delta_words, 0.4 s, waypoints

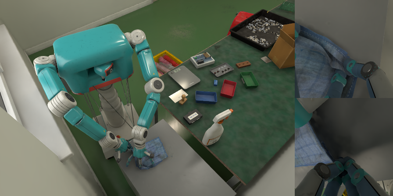R -164 1085 460, 45 89 12, -65 23 73, 0, tips 0 -4 124, 6 0 128, 0 4 127, -7 0 128. L -99 1085 363, -5 85 -52, 8 -51 -85, 0, tips 0 9 125, 75 0 122, 0 -3 127, -75 0 122. Camera 1756, -4 79 62, 100 5 0

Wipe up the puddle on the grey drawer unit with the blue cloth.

R right 0t500531474i453500455m500453457r547500454 L right 0t500468474i501500500m500545456r500500500
